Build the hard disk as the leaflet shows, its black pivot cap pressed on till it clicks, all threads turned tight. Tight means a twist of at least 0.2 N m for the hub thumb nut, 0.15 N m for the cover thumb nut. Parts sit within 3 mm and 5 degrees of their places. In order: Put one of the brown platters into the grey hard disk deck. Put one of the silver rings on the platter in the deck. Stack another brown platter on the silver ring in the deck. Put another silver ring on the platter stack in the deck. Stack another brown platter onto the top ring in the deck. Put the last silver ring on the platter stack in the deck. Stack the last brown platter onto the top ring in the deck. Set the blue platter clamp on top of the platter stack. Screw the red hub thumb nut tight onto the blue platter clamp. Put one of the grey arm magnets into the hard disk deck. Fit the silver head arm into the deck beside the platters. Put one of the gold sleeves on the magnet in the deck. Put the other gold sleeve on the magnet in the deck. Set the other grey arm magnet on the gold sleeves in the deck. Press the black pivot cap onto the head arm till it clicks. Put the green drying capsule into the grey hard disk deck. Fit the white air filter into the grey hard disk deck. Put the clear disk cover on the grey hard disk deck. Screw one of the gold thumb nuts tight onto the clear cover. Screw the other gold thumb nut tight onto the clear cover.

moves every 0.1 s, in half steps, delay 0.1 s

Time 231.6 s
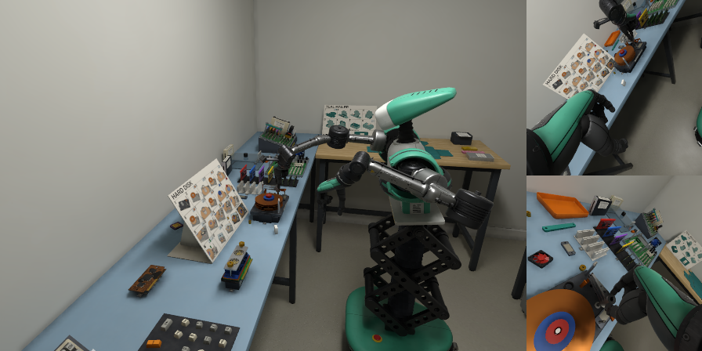C521 R516661625499600503485497599007t515530624i515562626m507544566r490541559l478540554e590610648 L556635509500600500572500431039t515490624i515417626m506456574r490460566l479461559e646614464

R502510501
R500510500
R500510500
R500510500
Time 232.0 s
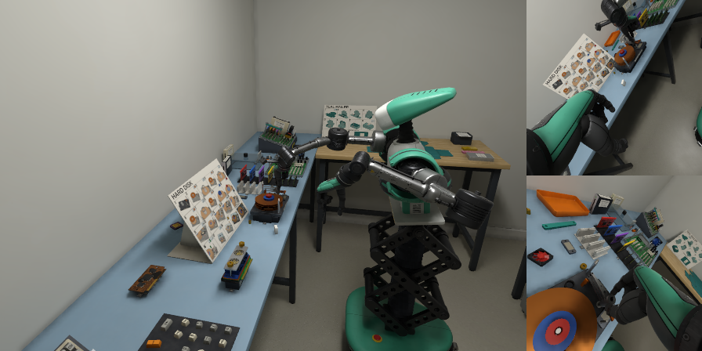C521 R516663625499600503485497599008t515530624i515562626m507544566r490541559l478540554e589613648 L556635509500600500572500431039t515490624i515417626m506456574r490460566l479461559e646614464

R500510500
R500510500
R502510501
R502510501
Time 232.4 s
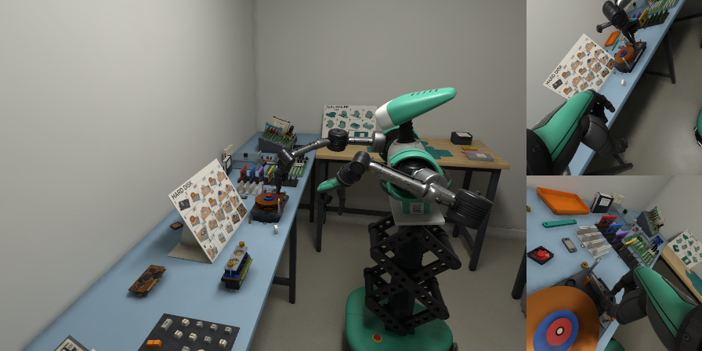C521 R516666625499600503485496599008t515530624i515562626m507544566r490541559l478540554e589614648 L556635509500600500572500431039t515490624i515417626m506456574r490460566l479461559e646614464

R500510500
R500510500
R502510501
R502508501
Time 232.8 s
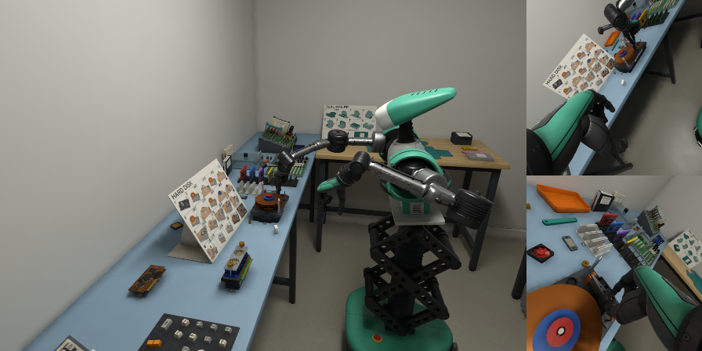C521 R516668625499600503485496599008t515530624i515562626m507544566r490541559l478540554e589615648 L556635509500600500572500431039t515490624i515417626m506456574r490460566l479461559e646614464

hold
Rt500505499i501494498m500500501
R500502500t500506499i501493498
Rt500507498i501492497m500501499r500501499l500501499
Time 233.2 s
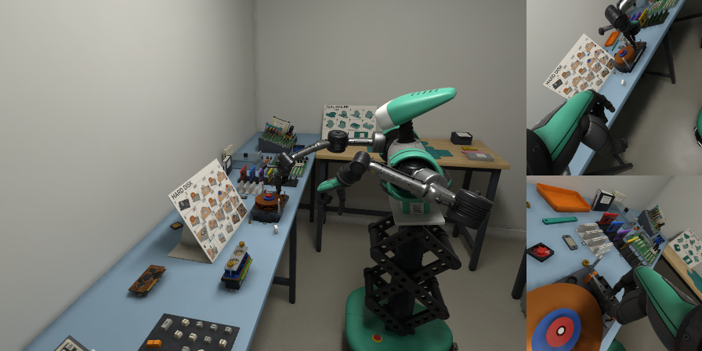C521 R516669625498600503485496599007t515530624i515562625m507544566r490541559l478540554e589616648 L557635509500600500572500431039t515490624i515417626m506456574r490460566l479461559e646614464

Rt500504499i500496499m500500499r500500499l500500499 L491504510500498500500t500495500i500505500
Rt501500500i500501500r500499500l500499500 L476512524500492500500t500489500i500511500
R500500500t500499500m500499501r500499501l500499501 L456524544500486500500t500489500i500511500
R500498500t500498500i500502500l500500501 L436532563500482500500t500490500i500512500
